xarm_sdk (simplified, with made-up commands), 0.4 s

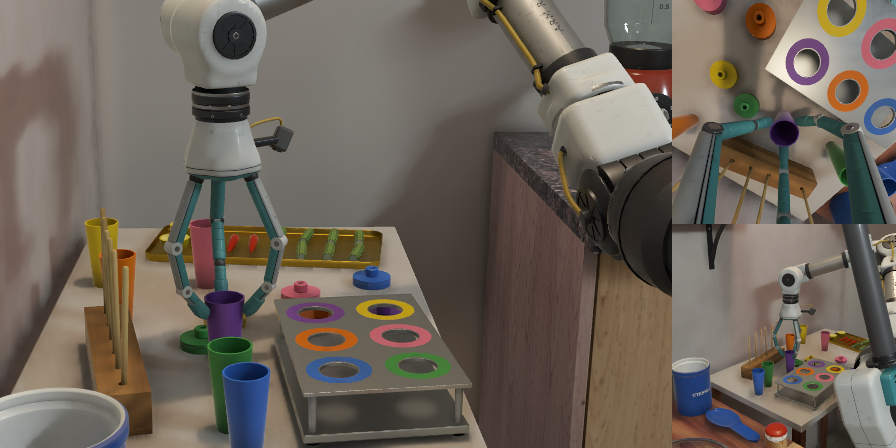R 533 -327 882, 0 0 -100, 0 100 0, 41, tips 0 -26 199, 23 13 200, -23 13 200. Camera 657 807 1301, -20 -94 -28, -98 21 1
arm.set_servo_cartesian([533.1, -327.3, 882.3, 179.9, -0.1, 179.9])
arm.set_gripper_position(197)
arm.move_thumb(0.0, -26.2, 199.5)
arm.move_index(23.3, 13.1, 199.5)
arm.move_middle(-23.5, 13.2, 199.6)

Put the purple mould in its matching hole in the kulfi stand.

arm.set_servo_cartesian([532.7, -328.0, 887.0, 179.9, 0.0, 179.9])
arm.set_gripper_position(104)
arm.move_thumb(0.0, -10.5, 195.1)
arm.move_index(3.5, 1.5, 192.7)
arm.move_middle(-3.4, 1.8, 192.8)
